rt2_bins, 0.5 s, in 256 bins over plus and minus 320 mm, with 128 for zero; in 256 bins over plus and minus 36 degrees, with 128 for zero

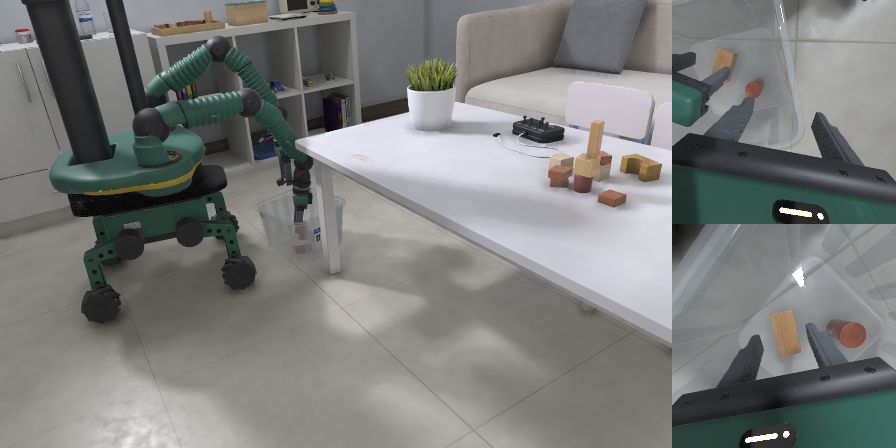R 490 -62 117, -19 4 -98, 17 99 0, 60. L 503 100 255, 0 0 -100, 0 100 0, 80. Base. Camera 142 -1796 985, 25 86 -44, 95 -32 -8

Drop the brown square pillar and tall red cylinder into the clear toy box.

0 128 128 170 129 128 128 71 128 128 128 128 128 128 70 128 128 128
